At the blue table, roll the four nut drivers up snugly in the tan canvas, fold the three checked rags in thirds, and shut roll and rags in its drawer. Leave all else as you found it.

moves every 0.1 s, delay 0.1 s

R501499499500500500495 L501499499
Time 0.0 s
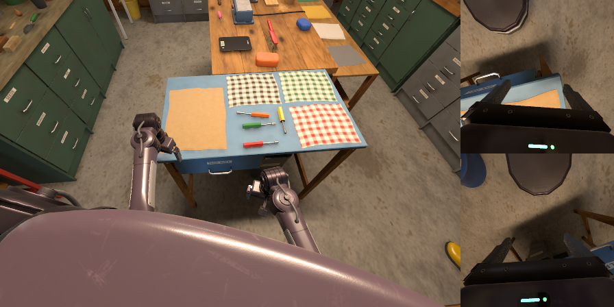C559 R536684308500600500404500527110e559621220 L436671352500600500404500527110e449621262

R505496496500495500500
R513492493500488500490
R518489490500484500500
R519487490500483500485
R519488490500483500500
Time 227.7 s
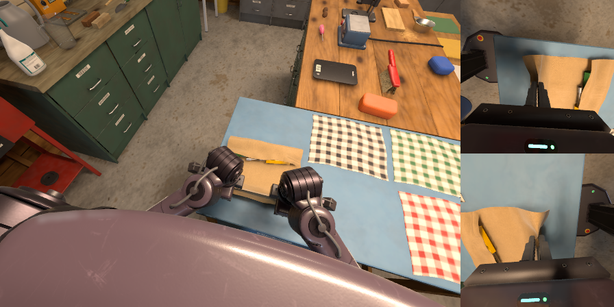C558 R543643297505599516472517405009e581617214 L503642309505599516528483595002e427618257

R505479516506500499500 L504479516506500498500e504500516
R504480517 L504480517e514503516
R505482519 L505481519
R506483520 L506482520
R506483520e492501525 L506484520
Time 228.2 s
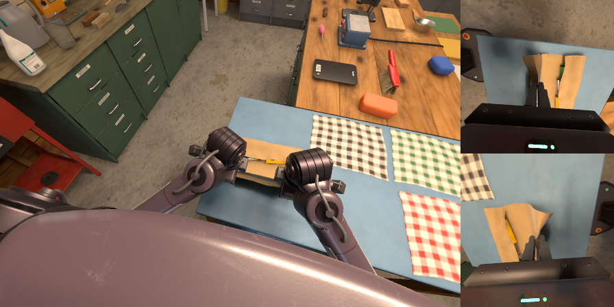C558 R545632307507597523473524407009e581618223 L506631319507597523527476593002e431618265

R506484520 L506485520
R507486522 L506486522
R506488523 L506488523
R507490524e482501520 L506490523
R507492524e477501518 L507491524
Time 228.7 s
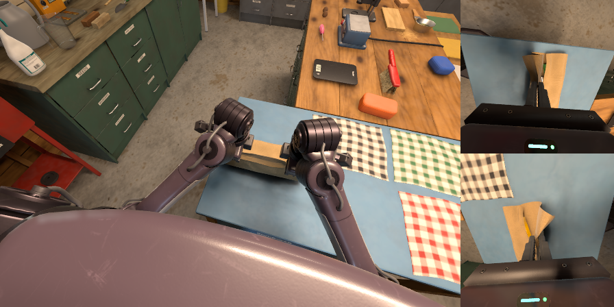C559 R549624319507597523473524407009e575618236 L509624331507597523527476593002e443619273

R506494524e483499518 L507493525
R507496524 L507496525
R507498523499500500500 L507498523500500500500
R507500522498500500500 L506500522498500501500
R506502521497500501500 L506502521497500501500
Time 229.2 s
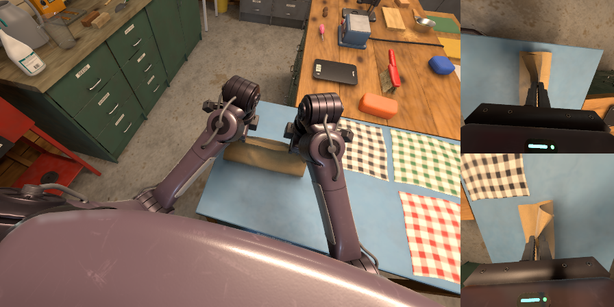C559 R553622333506598521472522406009e567617246 L514622345507597522528477593002e453617280

R506504521497500501500 L506504520497500501500
R506505520497500501500 L506505520497500501500
R506506520497500501500 L506506520497500501500
R505507519497500501500 L505507519496500501500
R505508518496500501500 L505508518496500501500
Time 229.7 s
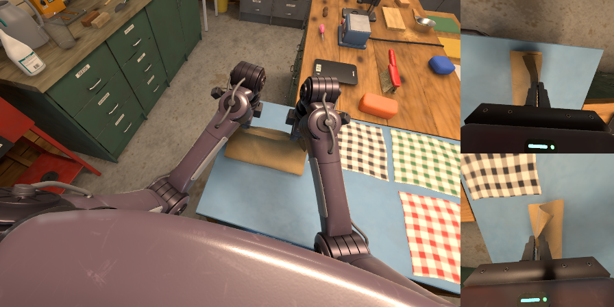C559 R557625345504599514472515405009e563613256 L517625357504599514528485595002e463613286

R505509516496500501500 L505509516497500501500
R504509513497500501500 L504509513497500501500
R503509510498500500500 L503509511497500501500
R503510510497500500500 L502510510497500501500
R503511510497500501500 L503511510497500500500
